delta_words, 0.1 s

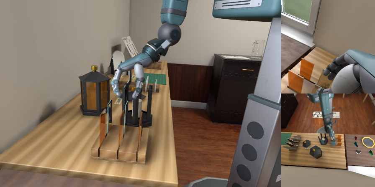R -33 203 575, -6 92 -38, -99 -2 11, 32, tips 15 23 124, 21 71 125, 4 70 125. Base. Camera 1123, 2 33 94, 100 -5 0

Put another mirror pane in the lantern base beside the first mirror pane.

R down 15 tipaway 0 close 8t500504500i500495500m500496500 B500500500
